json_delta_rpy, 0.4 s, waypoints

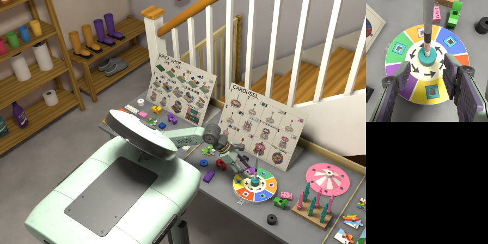R 589 -161 105, 17 -62 -77, -96 -27 0, 51. Base. Camera -459 -635 1448, 59 45 -67, 56 -82 -6

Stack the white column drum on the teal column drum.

{"arm": {"position": {"x": 12.5, "y": 56.8, "z": 23.7}, "rotation": {"roll": -0.4, "pitch": -0.2, "yaw": 7.0}, "grip": 0.50}}
